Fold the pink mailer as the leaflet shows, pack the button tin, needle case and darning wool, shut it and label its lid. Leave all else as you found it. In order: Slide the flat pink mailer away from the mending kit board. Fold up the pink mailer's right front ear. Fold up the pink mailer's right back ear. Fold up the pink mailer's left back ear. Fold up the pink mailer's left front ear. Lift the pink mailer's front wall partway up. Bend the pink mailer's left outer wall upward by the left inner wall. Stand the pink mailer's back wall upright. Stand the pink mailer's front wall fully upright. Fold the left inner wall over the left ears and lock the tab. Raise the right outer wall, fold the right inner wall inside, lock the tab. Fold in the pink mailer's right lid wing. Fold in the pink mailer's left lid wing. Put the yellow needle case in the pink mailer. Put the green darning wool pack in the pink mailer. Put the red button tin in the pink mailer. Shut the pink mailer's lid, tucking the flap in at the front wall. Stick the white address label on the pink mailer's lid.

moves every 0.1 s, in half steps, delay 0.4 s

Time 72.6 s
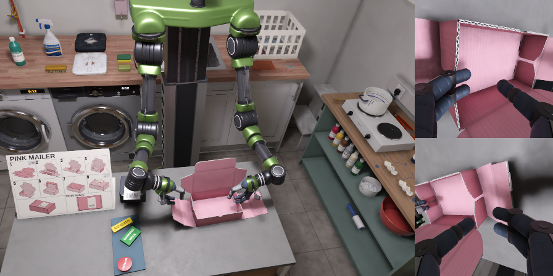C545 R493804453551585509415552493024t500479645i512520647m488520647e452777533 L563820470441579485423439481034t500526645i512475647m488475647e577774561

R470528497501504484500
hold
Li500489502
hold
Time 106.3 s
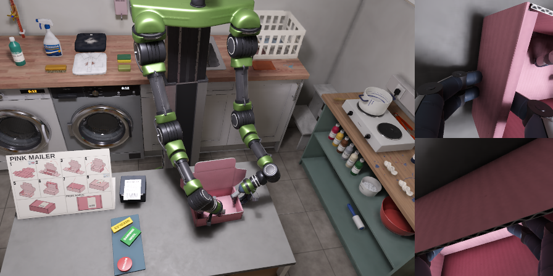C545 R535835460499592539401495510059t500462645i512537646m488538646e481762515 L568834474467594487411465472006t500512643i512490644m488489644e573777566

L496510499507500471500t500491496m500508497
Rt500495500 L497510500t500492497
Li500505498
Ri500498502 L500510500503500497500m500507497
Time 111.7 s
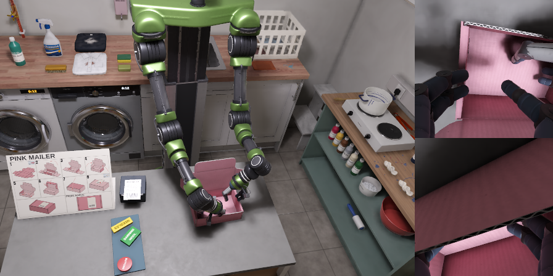C545 R535835460499592538401495510061t500459645i512538646m488538646e482762514 L561820469489599496405489470040t500532645i512475644m488475644e568775560

L499490501i500489505m500489505
L501476501i500489504m500489504
Rt500501500i500502502 L507464501499500507500
L516454501497498509500m500493501
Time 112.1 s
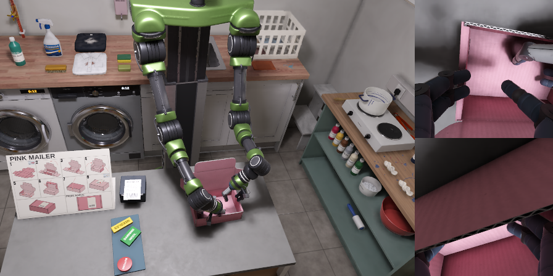C545 R536835460499592538401495510061t500460646i512538647m488538646e482762514 L561819469490599496405490470041t500532645i512473645m488473645e568775560

L530448500496498516500i500503498m500503498
L548446501495500523500i500506498m500506498
L571450503491500533500i500505498m500506498
L588454505490498540500
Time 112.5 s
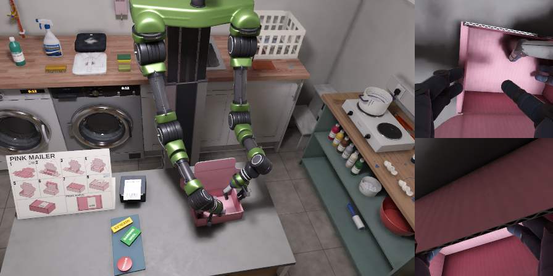C545 R536835460499592539401494510061t500461645i512539647m488538646e482762514 L562814470487599496405486470052t500532645i512463649m488463649e568775560

L592462512489496544500i500501499
L587468518490496543500
Rt500500501 L570474527492494539500
Ri500500501 L554480533494492536500
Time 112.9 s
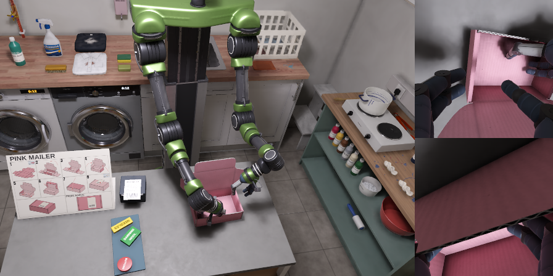C545 R536835460499592539401494510060t500461645i512539647m488538646e482762514 L572806470471595491409470471046t500532645i512469647m488469647e575774559

L535486541496492534500
R492524506 L524490550497490535500
L515490563499488537500
Ri500499501 L508492573499486540500
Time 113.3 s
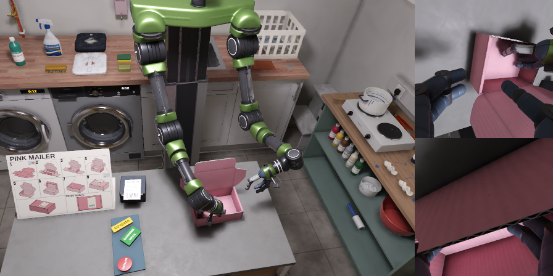C545 R536835460499592539401495510060t500461646i512539647m488538646e482762515 L584800474450585485420448470046t500532645i512469646m488469647e583773561

Ri500499502 L499496581499486543500
Ri500498502 L489500582497486544500
Rt500499500 L481504573494488541500
L474508560493492537500
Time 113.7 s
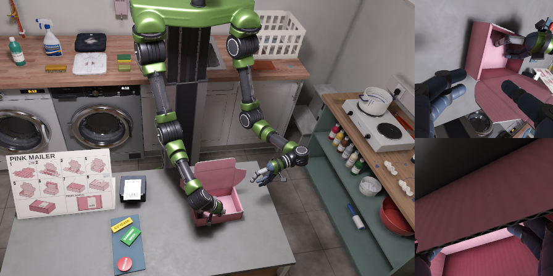C545 R536835460500592539401495510060t500461646i512539646m488538646e481762515 L587798484434573480435432466046t500532645i512469646m488469647e584776569

Ri500498502 L468514544491496533500
Ri500498502 L463518531491498530500
L460516520490500526500
L455512510488500524500
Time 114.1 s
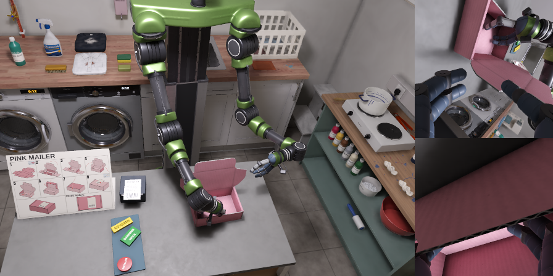C545 R536835460499592539401495510060t500461646i512539646m488538646e481762514 L585798496421554473456418464046t500532645i512469646m488469647e579781581

Ri500497502 L451508503485502522500
L448504498485502522500
L462502494489502515500
hold
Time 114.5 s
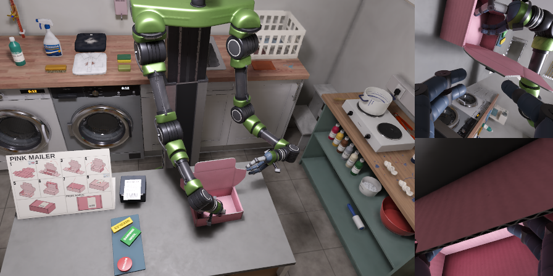C545 R536835460499592539401495510060t500461645i512539646m488538646e482762514 L579800501413539469470410469046t500532645i512469646m488469647e574782586

L491500497
Ri500497502
hold
hold
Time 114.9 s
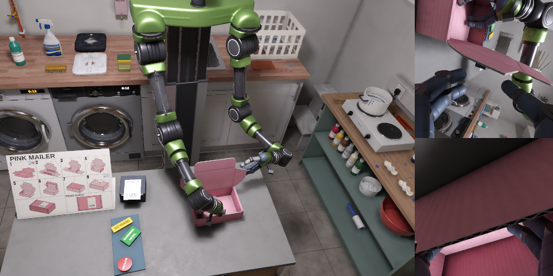C545 R536835460499592539401495510061t500461645i512539646m488538646e482762514 L572800501410529468479405476046t500532645i512469646m488469647e572783587

hold
Ri500496502
hold
L497500497
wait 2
L508498474499500499500
Rt500500501 L517498450
L519498433
L514502432
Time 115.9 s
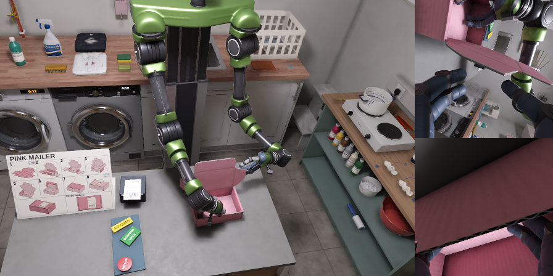C545 R536835460499592539401495510061t500461645i512539647m488538646e482762514 L572800501410528468479405476046t500532645i512469646m488469647e572783587

L508502436501500499500t500500501
L498500441
Ri500495501 L488494442
L477490446499500499500i500502500
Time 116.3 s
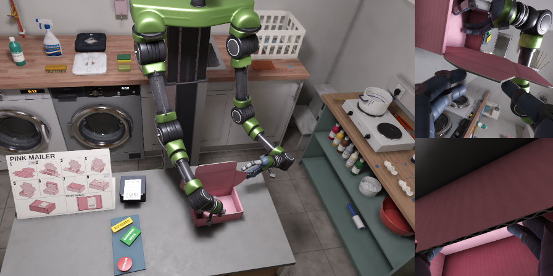C545 R536835460499592539401495510060t500461646i512539647m488538646e481762514 L574800492410528468478405477046t500532645i512469646m488469647e577781580

L466486452i500503500
L457486458i500504500
L452488466
Rt500500499 L449492472i500505500
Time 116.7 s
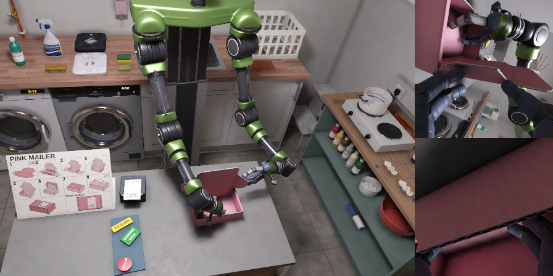C545 R536835460499592539401495510060t500461646i512539647m488538646e481762514 L573799483410529468478405476047t500532646i512467647m488469647e580778573

L448494482i500504500
L445494492i500501500
Ri500494501 L441496508i500498500
Rt500500501 L440500521m500502500
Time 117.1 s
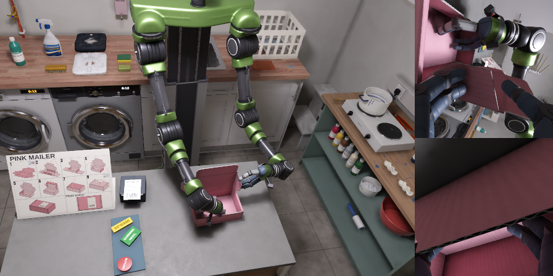C545 R536835460499592539401495510060t500461646i512539647m488538646e481762515 L567797477410529468477405477046t500532646i512470647m488468647e578778570

L442506533m500502500
L448510539501498501500m500502500
L463510531
Rt500501501 L484506515
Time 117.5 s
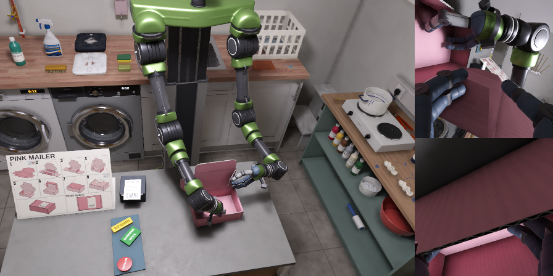C545 R536835460499592539401494510061t500461645i512539646m488538646e482762514 L558796477410529468477405477045t500532646i512470647m488469647e574780574

L519500491
Ri500494502 L550494473
L561494467499500501500m500499500
L554494471m500498500
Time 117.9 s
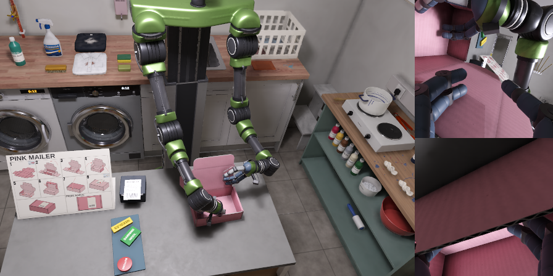C545 R536835460499592539401495510061t500460645i512538646m488538646e481762514 L551798482410529468478405476045t500532646i512470647m488471647e569782581

L546498483
Rt500501500 L542498493m500498500
Rt500501500 L551502501500502497500
L557504506
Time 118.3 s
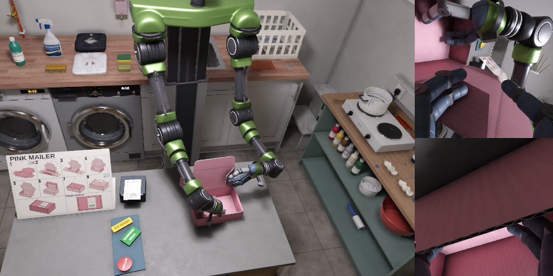C545 R536835460499592539401495510061t500461646i512539647m488538646e481762515 L559797478410528468479405477045t500532646i512470647m488471647e574780574

L546504507
Ri500493501 L526502505501500499500
hold
hold
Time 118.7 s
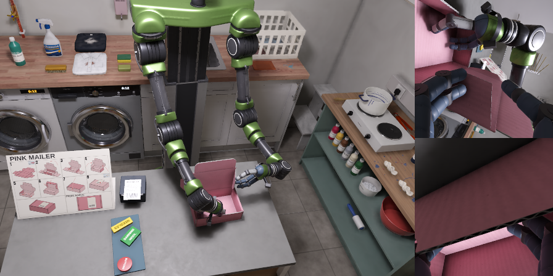C545 R536835460499592539401495510060t500461646i512539647m488538646e482762514 L568797478410529468478405477046t500532646i512470647m488469647e578778571

hold
hold
R495514506t500505500i500492500m500496500 L510502471504504487500t500504500i500496500m500496500
R495504506i500494500m500495500 L521504445509508476500t500507500i500492500m500493500
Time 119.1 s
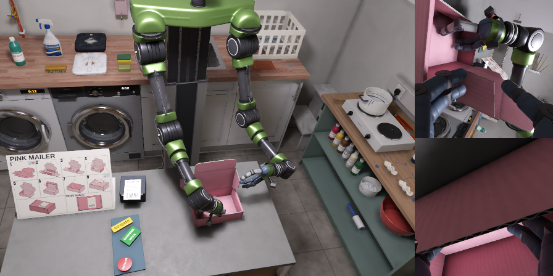C545 R536835460499592539401495510060t500461646i512539647m488538646e481762514 L571797479410529468477405477046t500532646i512470647m488469647e580777570

R495494506 L526504434510510468500i500493500
R496480504t500505500m500495500 L519506441513510468500
R499442501t500505500i500495500 L508508456514506470500
R500404497t500501500i500499500m500499500 L496510463516506468500
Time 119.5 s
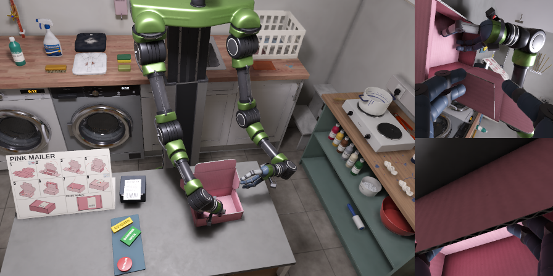C545 R536835460499592539401495510058t500462646i512538646m488535646e481762515 L573797475411535470472407476052t500535646i512467647m488466647e582775566

R500390497498500496500t500512497i500492498m500492498 L485516469520504467500
R498402496498500493500t500501500i500498500m500499500 L479520472523504467500
R494424495497500492500t500507498i500495499m500495499 L472526474526502467500
R488438492497500489500t500496501i500501501m500503501 L469526477524500468500
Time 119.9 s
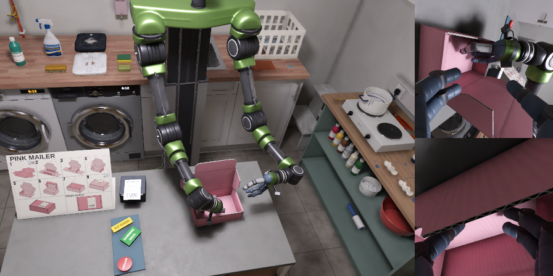C545 R536828459500592539401496509048t500467646i512533647m488531647e480765517 L575800466417552478455416470059t500539646i512462647m488463647e586770557

R473446488494498483500 L475518485519500477500
R453448483492496476500i500502501 L486508495
R428454477488494469500
R409460475486494462500 L494500503501500496500
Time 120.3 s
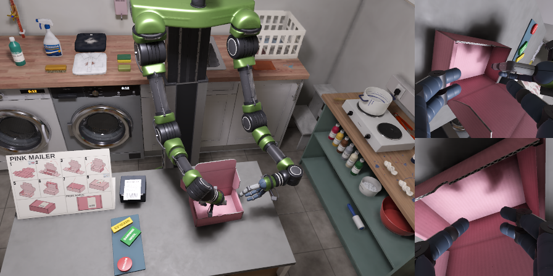C545 R535814458504593537400500509038t500473644i512529646m488528646e479765518 L572804461429569488440431460059t500539646i512462647m488462647e584767552

R396468474486492459500t500499500 L483504503508500488500
R390474474486492457500 L468510503518500478500
R387478480487492455500 L455514502526500472500
R391482488488494457500 L449516502529498469500
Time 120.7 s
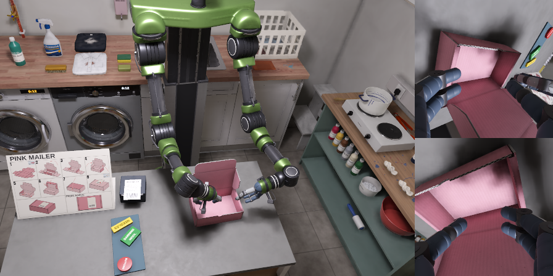C545 R526806454518593532402517506044t500469645i512530647m488530647e471769520 L570805460433574492436436457059t500539646i512462647m488462647e583767551

R405484499492496462500 L448518503530498468500
R424488511495500468500 L449518505528500466500
R440488526499502472500 L449518505528500466500
R448490539503504473500 L451516503527500468500
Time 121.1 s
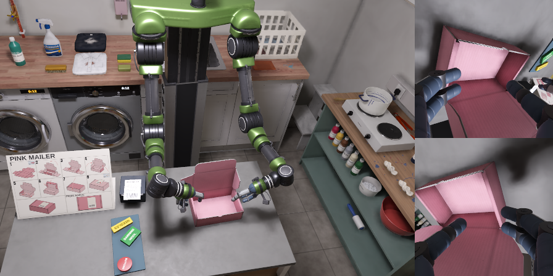C545 R508802450540588526409541500045t500468645i512530647m488530647e460772522 L564808461443582501428451450059t500539646i512462647m488462647e579768550

R448490561507506469500 L451516503529500469500
R451492580509510464500 L453516503529500469500
R457494591510512460500 L466510504520500478500
R468498590510510460500 L482504502
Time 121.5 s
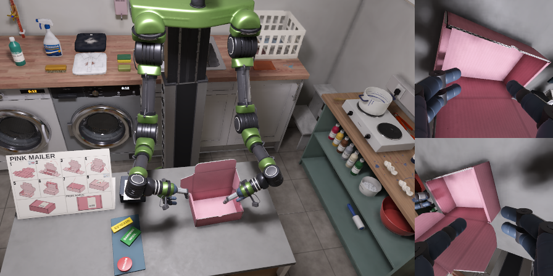C545 R497800453555580524418557499045t500468645i512530647m488530647e453774526 L556811461460590516421475444059t500539646i512462647m488462647e573767547

R484502578507508463500
R498506564506504467500 L500500503
R510510551505502469500
R516512542506500470500
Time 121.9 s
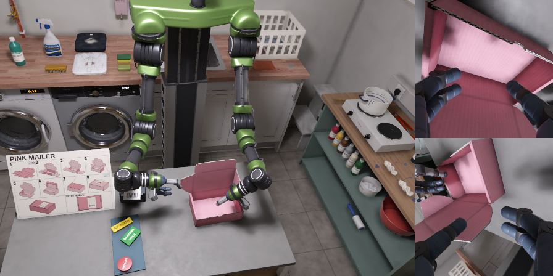C545 R489798467573565523432573507045t500468645i512530647m488530647e450780541 L550813462473592528419494442059t500539646i512462647m488462647e568764542

R514510529503500479500
hold
hold
hold
